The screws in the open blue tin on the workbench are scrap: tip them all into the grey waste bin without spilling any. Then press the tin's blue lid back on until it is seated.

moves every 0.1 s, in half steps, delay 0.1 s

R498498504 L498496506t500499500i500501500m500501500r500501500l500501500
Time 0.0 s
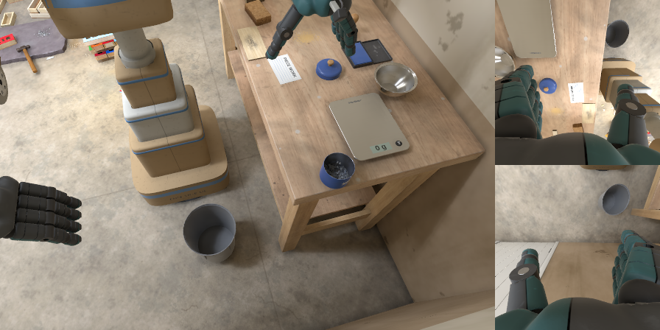C561 R377653295500600500596500526156t500404681i543593684m514593684r486593684l457593684e346616368 L533626407500600501403500475156t500597680i543407683m514407683r486407683l457407683e541579487

L500498494496498498500t500494500i500506500m500506500r500506500l500506500
L504502474492494496500t500488500i500512500m500512500r500512500l500512500
R498496502 L509510448485488491500t500488500i500512500m500512500r500512500l500512500
L515516423477482489500t500490500i500511500m500511500r500511500l500511500
L518520407473478486500t500490499i500511500m500511500r500511500l500511500
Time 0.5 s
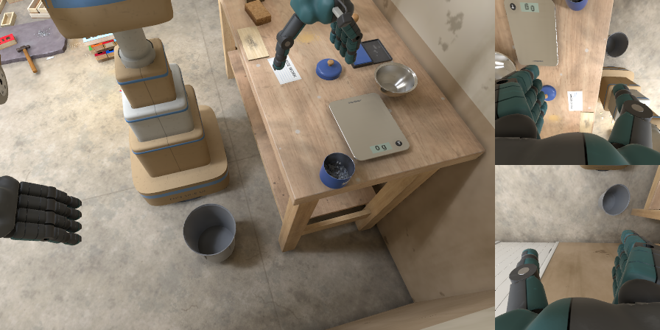C561 R377653295500600500596500526156t500404681i543593684m514593684r486593684l457593684e346616368 L537629392507599488406502465136t500583681i543422684m514422684r486422684l457422684e540591480

L518522403473478484500t500490499i500511500m500511500r500511500l500511500
L518524403471478482500t500490500i500510500m500510500r500510500l500510500
L520528405469476482500t500491500i500504500m500504500r500504500l500504500
L522538407469476482500t500496500i500504500m500504500r500504500l500504500
L522548411471478482500t500496500
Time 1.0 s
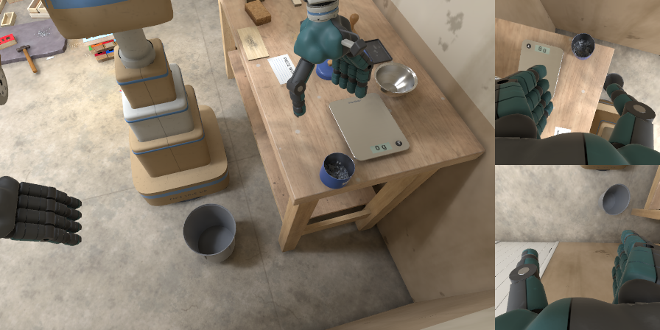C561 R377653295500600500596500526156t500404681i543593684m514593684r486593684l457593684e346616368 L543637368523592469415503447115t500572681i543432684m514432684r486432684l457432684e530615462

L521552427473480482500t500499500i500501500m500501500r500501500l500501500
L519554445475482484500t500494500i500502500m500502500r500502500l500502500
L516546467481486489500t500500499i500499500m500499500r500499500l500499500
L509532483487490491500t500496500i500502500m500502500r500502500l500502500
L504518494490494493500t500501500i500499500m500499500r500499500l500499500
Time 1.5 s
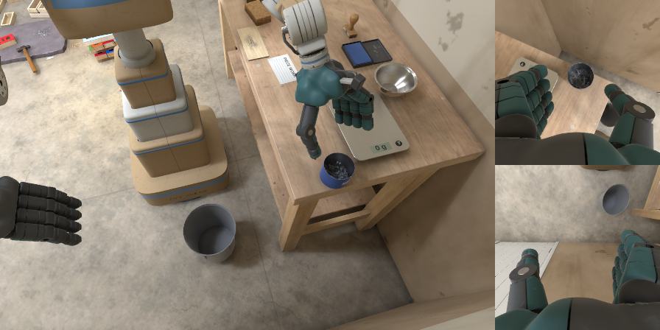C561 R377653295500600500596500526156t500404681i543593684m514593684r486593684l457593684e346616368 L548650353537583458424500435110t500570680i543433684m514433684r486433684l457433684e519631457

L502508500t500501500i500500499m500500499r500500499l500500499
Lt500501500
hold
L498496502
Li500500501m500500501r500500501l500500501
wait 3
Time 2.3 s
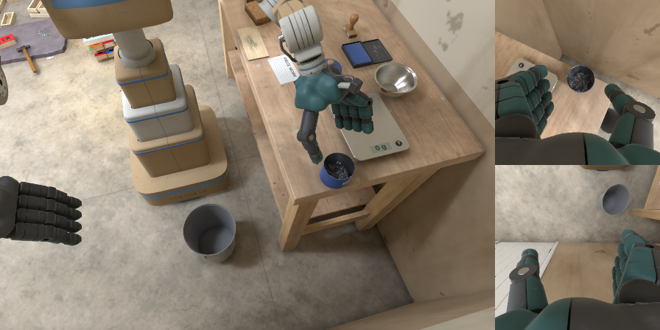C561 R377653295500600500596500526156t500404681i543593684m514593684r486593684l457593684e346616368 L548652353539581456425500434111t500570681i543433684m514433684r486433684l457433684e518632458

L496492504
hold
L498492504
hold
L498496502
Li500499500m500499500r500499500l500499500
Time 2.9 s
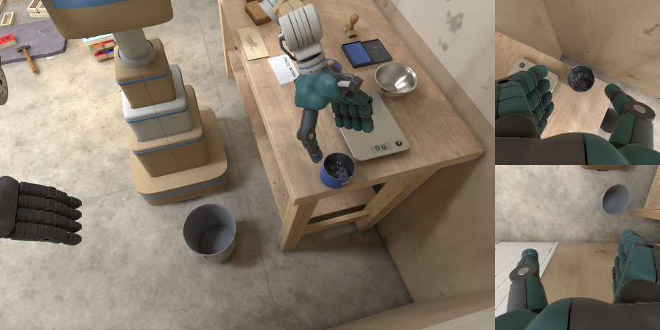C561 R377653295500600500596500526156t500404681i543593684m514593684r486593684l457593684e346616368 L548651353539581456425500434110t500570681i543433684m514433684r486433684l457433684e518632458

L498504498t500496500i500504500m500504500r500504500l500504500
L500516494
L503534488500502500500t500496500
L505552482500504500500t500495500i500504500m500504500r500504500l500504500
L507558478498506500500i500504500m500504500r500504500l500504500
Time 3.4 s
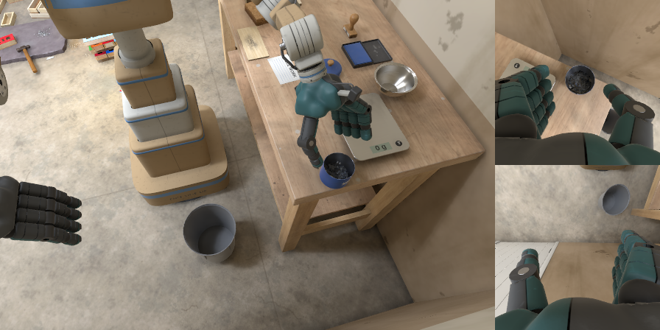C561 R377653295500600500596500526156t500404681i543593684m514593684r486593684l457593684e346616368 L549659350538581456424500435103t500566680i543437684m514437684r486437684l457437684e515635457

L509554479498506498500t500499500i500499500m500499500r500499500l500499500
L509542483t500494500i500502500m500502500r500502500l500502500
L509528487498502500500t500498500
L507516490498502500500t500496500i500502500m500502500r500502500l500502500
L502508496t500491500i500504500m500504500r500504500l500504500
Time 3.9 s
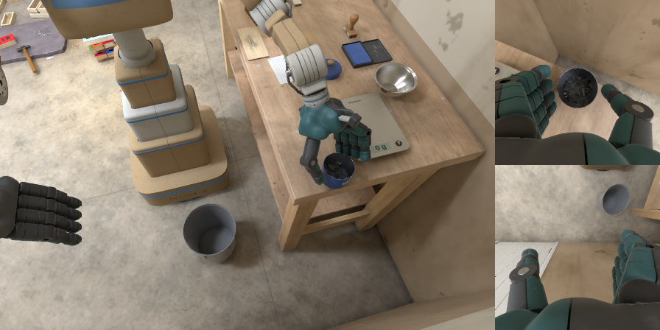C561 R377653295500600500596500527156t500404681i543593684m514593684r486593684l457593684e346616368 L552670345536581454422500438097t500562680i543440684m514440684r486440684l457440684e511638455

L500502498t500498500i500500499m500500499r500500499l500500499
Lt500501500i500501500m500501500r500501500l500501500
Lt500504500
Lt500503500
Lt500500499
Lt500493500i500506500m500506500r500506500l500506500
Lt500488500i500511500m500511500r500511500l500511500
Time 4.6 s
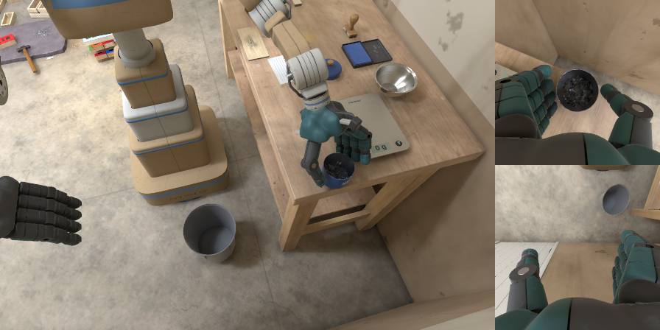C561 R377653295500600500596500526156t500404681i543593684m514593684r486593684l457593684e346616368 L553671344536581454422500438092t500560680i543442684m514442684r486442684l457442684e510638455

Lt500488500i500511500m500511500r500511500l500511500
Lt500489500i500511500m500511500r500511500l500511500
Lt500495500i500501500m500501500r500501500l500501500
Lt500488498i500503499m500503499r500503499l500503499
Lt500479497i500506499m500506499r500506499l500506499
Li500508499m500508499r500508499l500508499
Lt500478496i500510499m500511499r500511499l500510499
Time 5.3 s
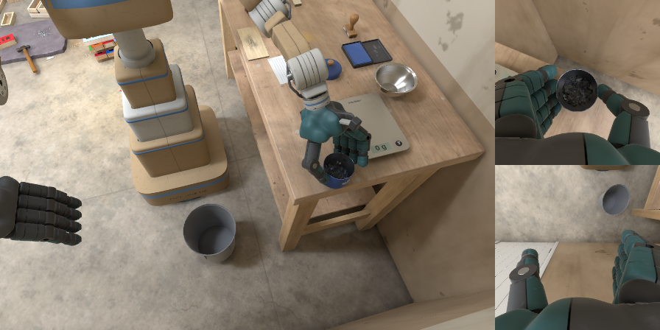C561 R377653295500600500596500526156t500404681i543593684m514593684r486593684l457593684e346616368 L553671344536581454422500438072t500549680i543452684m514451684r486451684l457452684e510638454

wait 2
L498486504
L496472502
L488446501
L476426500500504500500
L450418503500516500500
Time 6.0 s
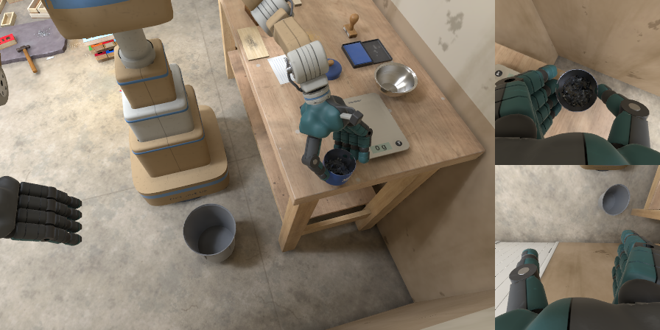C561 R377653295500600500596500527156t500404681i543593684m514593684r486593684l457593684e346616368 L550662344536581453421500439072t500549680i543452684m514451684r486451684l457452684e513636454

L424428505500528500500
L405450506500532500500
L395470505500534500500
L391488505502536500500
L389496505500536500500
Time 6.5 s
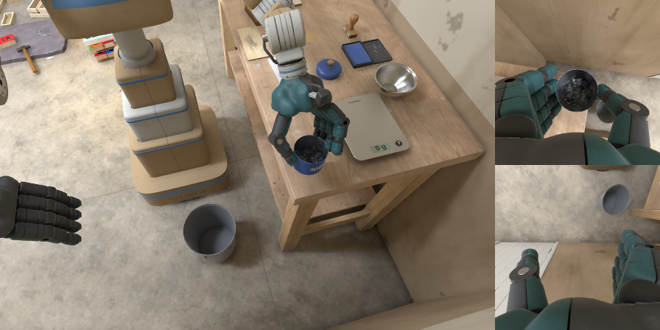C561 R377653295500600500596500526156t500404681i543593684m514593684r486593684l457593684e346616368 L526651346522581445407501464072t500549680i543452684m514451684r486451684l457452684e511638455

L389508505500536502500
L391518505500534502500
L395528505500534502500
L399540506502536502500
L408552504502536500500
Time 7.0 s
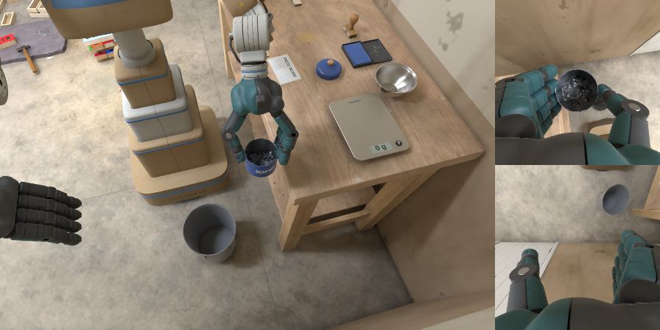C561 R377653295500600500596500526156t500404681i543593684m514593684r486593684l457593684e346616368 L497659347503581441400501496072t500549680i543452684m514451684r486451684l457452684e495650456

L412560504500534500500
L420568505500534502500
L426574505500534502500
L430580506500534502500
L432578506500534502500
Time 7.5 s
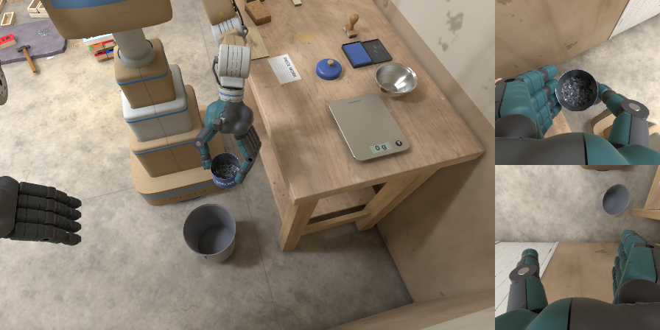C561 R377653295500600500596500526156t500404681i543593684m514593684r486593684l457593684e346616368 L476679347484581444404501528072t500549680i543452684m514451684r486451684l457452684e475659460

L432578506500534500500
L430578506500534500500
L432580506500534500500
L432580504500534502500
L434576504500532502500
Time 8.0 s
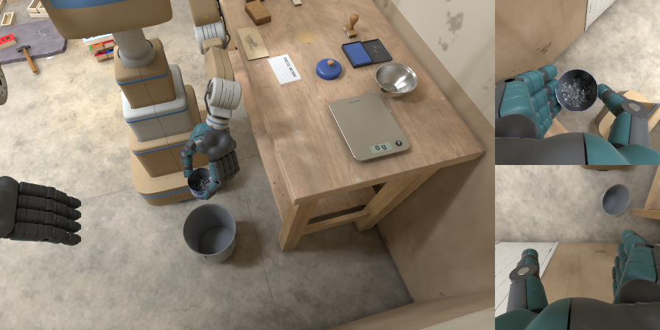C561 R377653295500600500596500526156t500404681i543593684m514593684r486593684l457593684e346616368 L457702347467581452418501558072t500549680i543452684m514451684r486451684l457452684e462662460

L442566504500528500500
L458546505500520500500
L474528504500514500500
L488510501
L498500502
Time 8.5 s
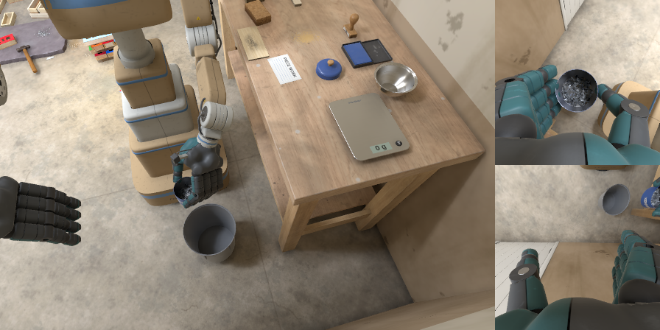C561 R377653295500600500596500527156t500404681i543593684m514593684r486593684l457593684e346616368 L446714348459581458430500571072t500549680i543452684m514451684r486451684l457452684e457662458

hold
hold
hold
hold
L504496502
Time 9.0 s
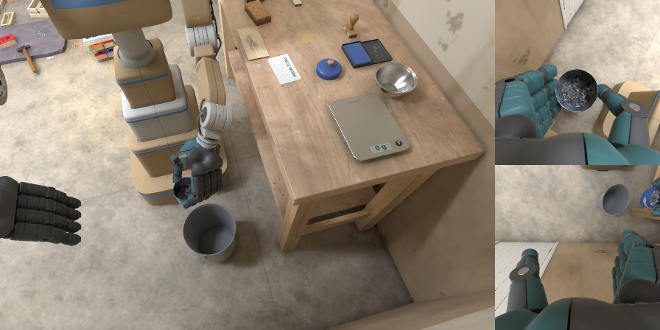C561 R377653295500600500596500526156t500404681i543593684m514593684r486593684l457593684e346616368 L446714348459581458429500571072t500549680i543452684m514451684r486451684l457452684e457662458

hold
hold
hold
R500498504 L500498502
R500504504e504498496 L500504502e507504488
R500512504e504508494 L500512502e507514488
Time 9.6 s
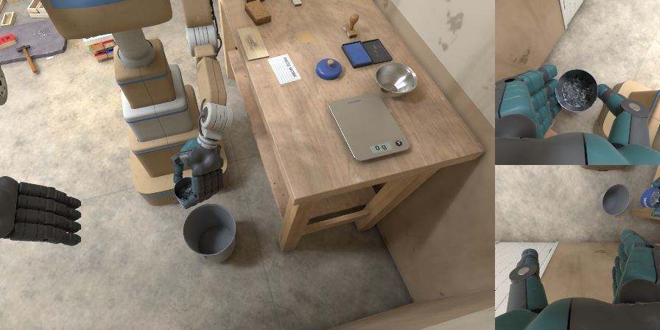C561 R377654295500600500596500526156t500404681i543593684m514593684r486593684l457593684e346616368 L447715348459581458429500571072t500549680i543452684m514451684r486451684l457452684e457662458

R500522504e504516494 L500520502e505522490
R500528502e504522494 L500526502e505528490
R500534502e504530494 L500532502e505534490
R500540504e504536494 L500540504e505540490
R500548504e504540496 L500546504e505540490
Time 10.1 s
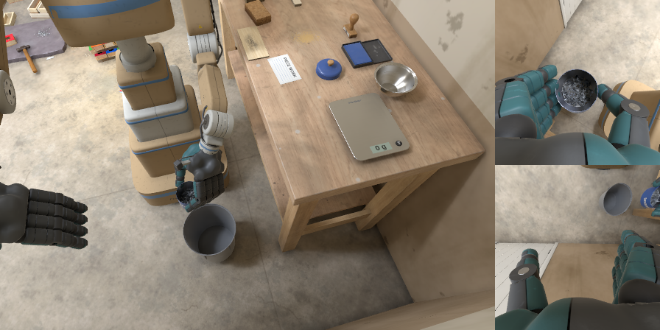C561 R377664295500600500596500526156t500404681i543593684m514593684r486593684l457593684e346626368 L447724348459581458429500571072t500549680i543452684m514451684r486451684l457452684e457671458

R500550504e504538496 L500544504e505540490
R500548502502500500500e506536494 L500540502e507538490
R500546504e506534492 L500536502500500500500e507540488
R500546504e504538494 L500536502e507540490
R500546504500500500500e504538494 L500536502e505540490
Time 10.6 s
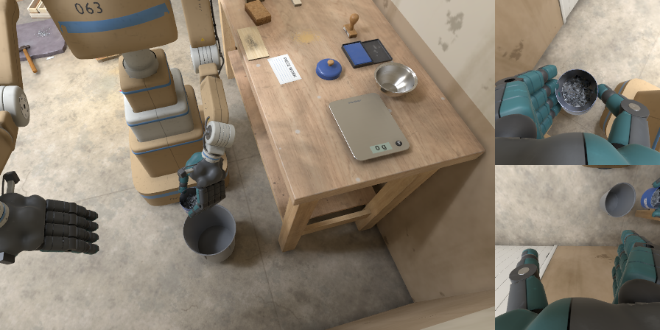C561 R377678295500600501596500526156t500404681i543593684m514593684r486593684l457593684e346639368 L447737348459581459429500571072t500549680i543452684m514451684r486451684l457452684e457682457

R500546504502500500500e506536492 L500536502e505540490
R500548504e506538492 L500538502e505542490
R500552504502500500500e506540494 L500538502e507542490
R498550504e506540494 L500536502e506540492
R500548504502500502500e506538494 L500534502e504540492
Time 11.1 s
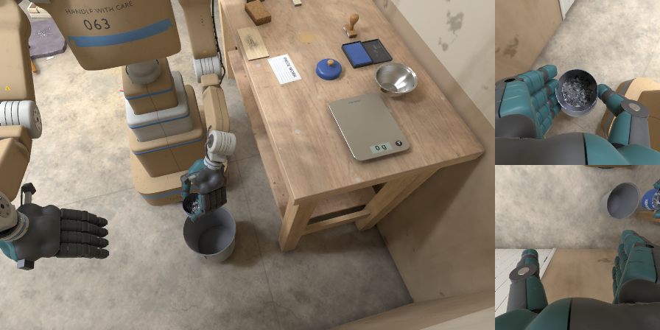C561 R377692296500600503596500526156t500404681i543593684m514593684r486593684l457593684e346651367 L447748348459581459429500571072t500549680i543452684m514451684r486451684l457452684e457694457

R500552506502500502500e506540492 L500538502e504542492
R500552506502500500500e506540494 L500538502e507542490
R500550504502500500500e504540492 L500536502e507542490
R500552504502500500500e504540492 L500536502e506542492
R500554506504500500500e506540492 L500536504e506542492
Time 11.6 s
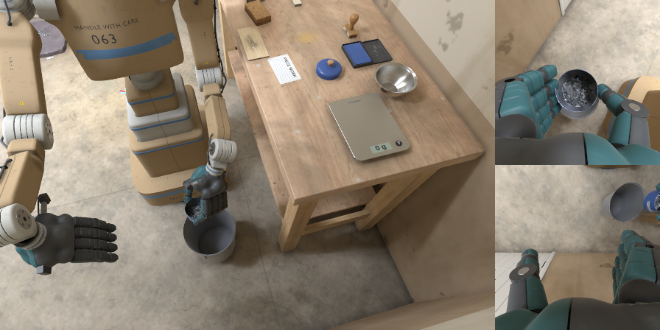C561 R377707296499600505596500526156t500404681i543593684m514593684r486593684l457593684e347665367 L447760348459581459429500571072t500549680i543452684m514451684r486451684l457452684e457706458

R498558506e506542494 L500538502e506542492
R498554504502500500500e504542494 L500536502e507540490
R500554506502500502500e506542494 L500538502e507540490
R500552506504500502500e506542492 L500536502e507542490
R500558506e506544492 L500538502e507544490
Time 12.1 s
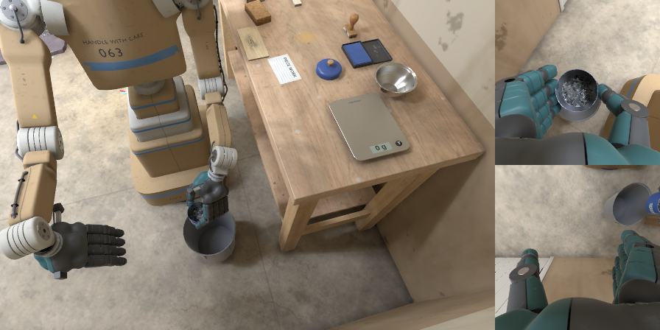C561 R376724297497600509596500526156t500404681i543593684m514593684r486593684l457593684e347678366 L447771348459581459429500571072t500549680i543452684m514451684r486451684l457452684e458718458

R498560506504500500500e504544492 L500536502500500500500e507542490
R499558508e504544492 L500536502e506542492
R500556506504500500500e506544492 L500536502e506542492
R499562508e506546492 L500540502e506544492
R498560508504500502500e506546494 L500536500e506542492
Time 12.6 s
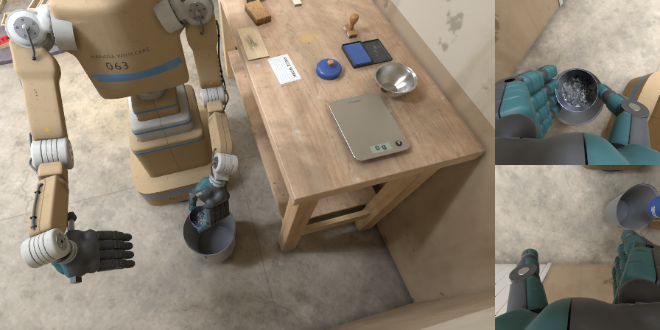C561 R376741298497599512596500526156t500404681i543593684m514593684r486593684l457593684e347693366 L447783348459581459430500571072t500549680i543452684m514451684r486451684l457452684e458730458

R498560508504500502500e506546492 L500534500e506542492
R499560508504500500500e506546492 L500534502e506542492
R499558508504500500500e504546492 L500534502e506542492
R498546506e505544490 L500526500e506542492
R498534506502500500500e503536490 L502518500e506536492
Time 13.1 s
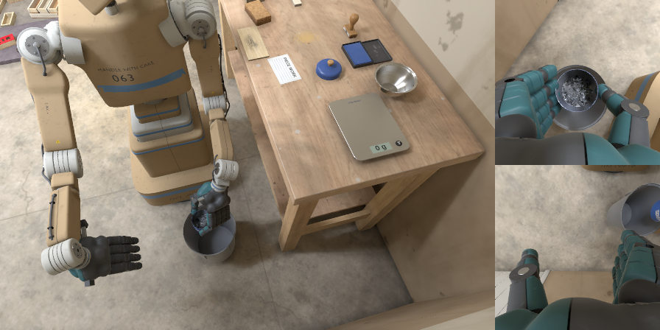C561 R376757299496599516596500526156t500404681i543593684m514593684r486593684l457593684e347707365 L447792348459581459429500571072t500549680i543452684m514451684r486451684l457452684e458742457

R498522506502500500500e504520492 L502510500e506524492
R500508504e506504492 Le504508492
L500496500
R500498502
hold
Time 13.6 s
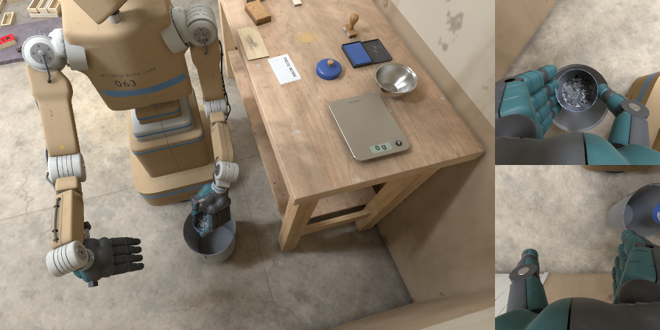C561 R376760300496599517596500526156t500404681i543593684m514593684r486593684l457593684e347711365 L447794348459581459429500571072t500549680i543452684m514451684r486451684l457452684e459745457

hold
L500500502504490506500
L498504504509478511500
L498508504515466517500
L498510504521456523500
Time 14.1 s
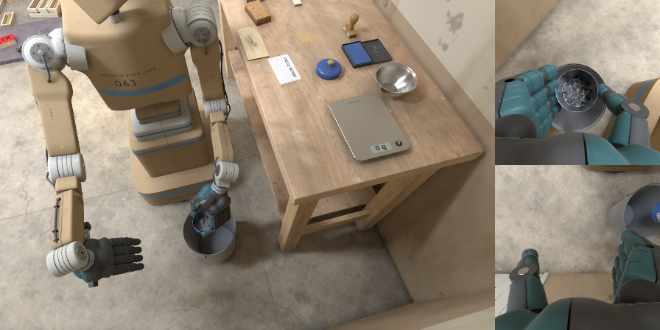C561 R376761300496599517596500526156t500404681i543593684m514593684r486593684l457593684e347710365 L447795348459581458420490559072t500549680i543452684m514451684r486451684l457452684e458745458

L498510504524450526500
L496508504526448526500
L496508504526450526500
L496508504526450526500
L496506502524450526500
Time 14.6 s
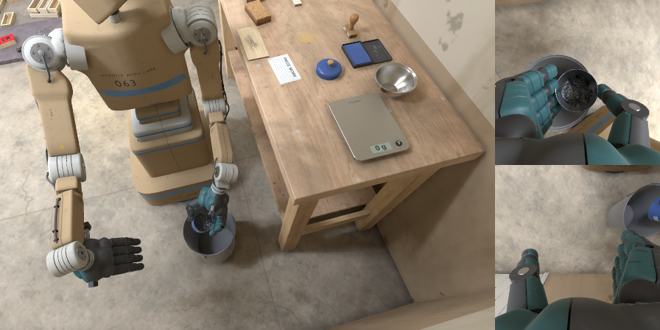C561 R376761300496599517596500526156t500404681i543593684m514593684r486593684l457593684e347711365 L446799349459581459409459510072t500549680i543451684m514451684r486451684l457452684e457745458

L496506500524450526500
L498506500524450526500
L498504500524450526500
L498502500524450526500
L498502498526450526500
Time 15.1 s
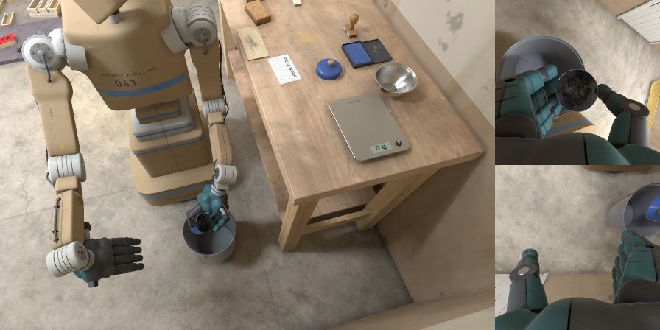C561 R376761300496599517596500526156t500404681i543593684m514593684r486593684l457593684e347711365 L445801348459581458430443458072t500549680i543451684m514451684r486451684l457452684e456745458

L498500498524450526500
L498498498525452524500
L498498498523454523500
L500494496521456523500
L500494498523458523500
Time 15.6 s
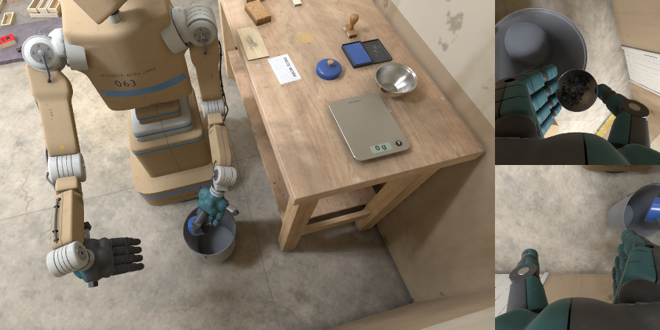C561 R376761300496599517596500526156t500404681i543593684m514593684r486593684l457593684e347711365 L445802347459581458471445422072t500549680i543451684m514451684r486451684l457452684e456745457

L500492498521458521500
L500490498521458521500
L500488498521460521500
L502486496519462519500
L502488498519462519500
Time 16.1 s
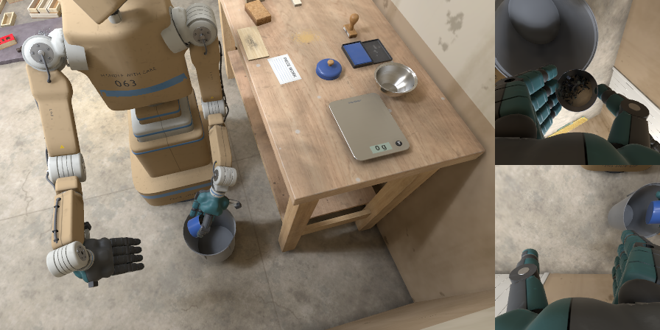C561 R376761300496599517596500526156t500404681i543593684m514593684r486593684l457593684e347711365 L445800346459581459515461409072t500549680i543452684m514451684r486451684l457452684e457745456

L500488498519462519500
L500486498519462519500
L502484498519464521500
L504484498517466523500
L504486498510468525500
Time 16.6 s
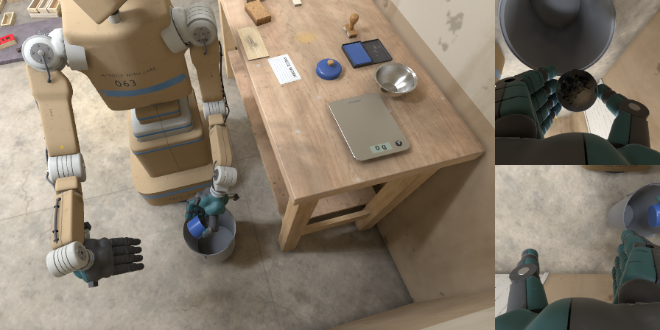C561 R376761300496599517596500526156t500404681i543593684m514593684r486593684l457593684e347711365 L445798345458581459551484416072t500549680i543452684m514451684r486451684l457452684e458744455

L504486498504470528500
L504486500500474530500
L504486502498476532500
L504486502494482532500
L504486502492486534500
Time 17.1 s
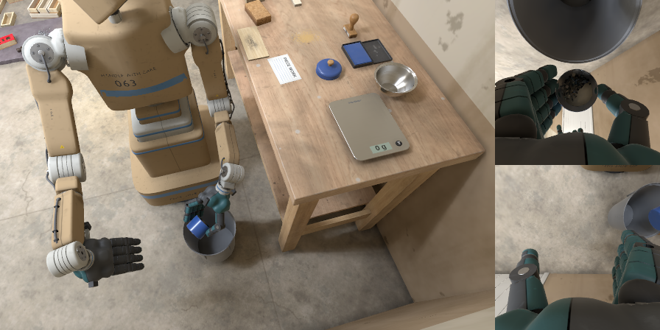C561 R376761300496599517596500526156t500404681i543593684m514593684r486593684l457593684e347711365 L446794345447567448572503431072t500549680i543452684m514451684r486451684l457452684e464745461

L504488504490488533500
L504488504488490531500
L504488504486492531500
L504490504484494533500
L504490502482494531500
